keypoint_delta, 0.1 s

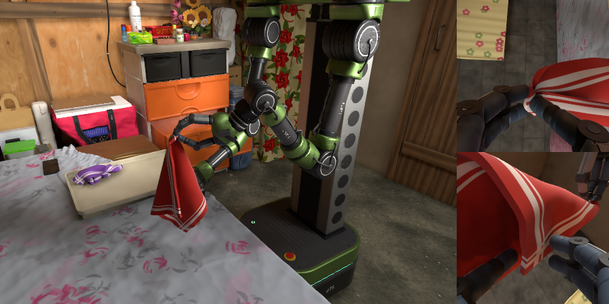R -161 509 840, -9 -64 -76, 8 -77 64, 31, tips 0 -24 146, 12 25 146, -12 23 146. L -130 306 785, -99 13 -7, 13 99 1, 0, tips 0 5 144, 12 -12 147, -12 -12 147. Base. Camera 1192, 0 41 91, 100 0 0

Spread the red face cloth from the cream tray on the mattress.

R500498500501493505500506495t500505500i500496500m500495500 Lt500473483i500522489m500523489 B500500500
